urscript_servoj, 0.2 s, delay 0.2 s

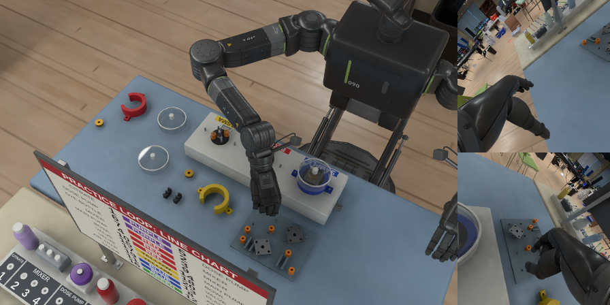R joints 96 42 -90 105 74 -53 22, 537 -84 76, -1 0 -100, 70 71 -1, 13, tips 15 27 124, 15 67 125, 6 44 73, -10 41 65, -21 39 59. L joints 84 82 -56 130 72 -79 47, 439 328 179, 0 0 -100, -100 0 0, 96, tips 15 12 123, 21 -106 124, 4 -106 125, -13 -107 122, -28 -104 102. Torso joints 168. Base. Camera 1130 148 1200, -50 -31 -81, -53 85 0
servoj([1.6839, 0.7360, -1.5698, 1.8305, 1.2832, -0.9333, 0.3852]) # right
rq_move(219) # right
set_thumb([0.015, 0.027, 0.124]) # right
set_index([0.015, 0.067, 0.125]) # right
set_middle([0.006, 0.044, 0.073]) # right
set_ring([-0.010, 0.041, 0.065]) # right
set_little([-0.021, 0.039, 0.059]) # right
servoj([1.4668, 1.4377, -0.9809, 2.2666, 1.2637, -1.3833, 0.8236]) # left
rq_move(0) # left
set_thumb([0.015, 0.012, 0.123]) # left
set_index([0.021, -0.106, 0.124]) # left
set_middle([0.004, -0.106, 0.125]) # left
set_ring([-0.013, -0.107, 0.122]) # left
set_little([-0.028, -0.104, 0.102]) # left
set_torso([0.168])
set_base([0.000, 0.000, 0.0000])

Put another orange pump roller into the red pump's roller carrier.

servoj([1.6346, 0.6145, -1.5879, 1.6712, 1.2466, -0.8773, 0.3599]) # right
rq_move(220) # right
set_thumb([0.015, 0.028, 0.124]) # right
set_middle([0.006, 0.043, 0.074]) # right
servoj([1.4662, 1.4387, -0.9811, 2.2680, 1.2640, -1.3823, 0.8244]) # left
set_base([0.000, 0.000, 0.0002])
